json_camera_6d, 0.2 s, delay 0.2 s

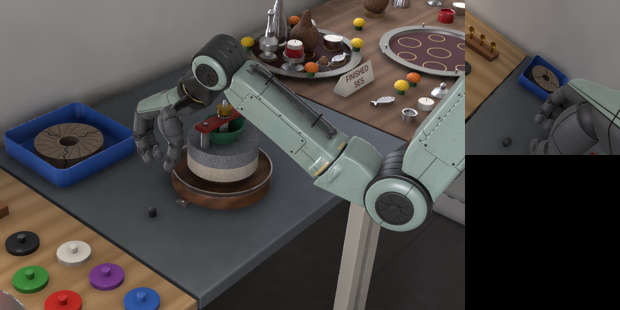R -128 5 1330, -3 84 55, -70 -41 58, 25, tips 20 35 148, 30 80 150, 8 78 149, -13 49 79. Base. Camera 854, 4 -84 -55
{"arm": {"position": [-0.128, 0.005, 1.330], "rotation": [-0.709, 0.367, -0.602, -0.704, -0.409, 0.580], "gripper": 0.025, "thumb": [0.020, 0.035, 0.148], "index": [0.030, 0.080, 0.150], "middle": [0.008, 0.078, 0.149], "ring": [-0.013, 0.049, 0.079]}, "base": [0.000, 0.000, 0.000]}

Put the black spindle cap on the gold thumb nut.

{"arm": {"position": [-0.150, 0.071, 1.350], "rotation": [-0.656, 0.392, -0.645, -0.754, -0.388, 0.530], "gripper": 0.025, "thumb": [0.020, 0.033, 0.149], "index": [0.030, 0.080, 0.150], "middle": [0.008, 0.080, 0.150], "ring": [-0.013, 0.048, 0.080]}, "base": [0.000, 0.000, 0.000]}
